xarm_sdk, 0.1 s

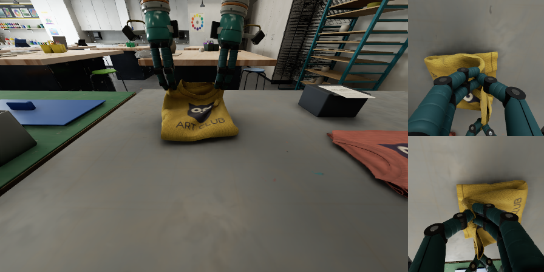R 594 -48 97, -7 12 -99, -100 -6 6, 0, tips 0 -11 144, 12 2 146, -12 1 146. L 579 94 100, -7 -6 -100, 100 -2 -7, 0, tips 0 9 145, 12 -2 146, -12 0 147. Base. Head 0 35. Camera 192 0 197, 82 0 -57, 0 -100 0
right.set_servo_cartesian([594.2, -47.9, 97.1, 176.5, 7.1, -86.7])
right.set_gripper_position(0)
right.move_thumb(0.0, -11.3, 144.2)
right.move_index(11.5, 1.9, 145.8)
right.move_middle(-11.5, 1.0, 146.2)
left.set_servo_cartesian([579.1, 94.1, 99.9, -176.0, 3.6, 89.2])
left.set_gripper_position(0)
left.move_thumb(0.0, 9.1, 144.6)
left.move_index(11.5, -2.0, 145.9)
left.move_middle(-11.5, 0.3, 146.5)
base.move(0.0, 0.0, 0.0)
head.move(0.0, 35.0)

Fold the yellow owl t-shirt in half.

right.set_servo_cartesian([612.5, -46.8, 75.1, 178.0, 7.6, -87.0])
right.move_thumb(0.0, 13.5, 129.8)
right.move_index(11.5, -17.7, 134.2)
right.move_middle(-11.5, -20.0, 133.6)
left.set_servo_cartesian([597.4, 95.2, 77.9, -177.5, 3.6, 89.1])
left.move_thumb(0.0, -16.3, 129.4)
left.move_index(11.5, 17.8, 134.2)
left.move_middle(-11.5, 21.2, 133.8)
base.move(0.0, -0.1, 0.0)
